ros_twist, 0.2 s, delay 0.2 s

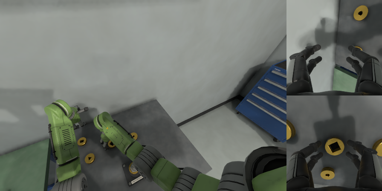R 496 126 33, 0 0 -100, -50 87 0, 65, tips 18 -40 147, 18 41 147, -18 40 147, -18 -41 147. L 607 303 199, 49 10 -87, -82 -27 -50, 70, tips 18 43 147, 18 -43 146, -18 -43 146, -18 43 146. Base. Camera 115 -14 794, 71 -14 -69, -19 -98 0

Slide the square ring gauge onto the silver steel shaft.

right_twist: {linear: {x: -0.001, y: -0.002, z: -0.022}, angular: {x: 0.00, y: 0.00, z: 0.00}}
right_gripper: {position: 0.030}
right_thumb: {thumb_x: 0.000, thumb_y: 0.029, thumb_z: -0.012}
right_index: {index_x: 0.000, index_y: -0.044, index_z: -0.017}
right_middle: {middle_x: 0.000, middle_y: -0.047, middle_z: -0.017}
right_ring: {ring_x: 0.000, ring_y: 0.043, ring_z: -0.017}
left_twist: {linear: {x: -0.002, y: -0.002, z: 0.002}, angular: {x: 0.00, y: 0.00, z: 0.00}}
left_gripper: {position: 0.071}
left_thumb: {thumb_x: 0.000, thumb_y: 0.000, thumb_z: 0.000}
left_index: {index_x: 0.000, index_y: 0.000, index_z: 0.000}
left_middle: {middle_x: 0.000, middle_y: 0.000, middle_z: 0.000}
left_ring: {ring_x: 0.000, ring_y: 0.000, ring_z: 0.000}
cmd_vel: {linear: {x: 0.000, y: 0.000}, angular: {z: 0.00}}
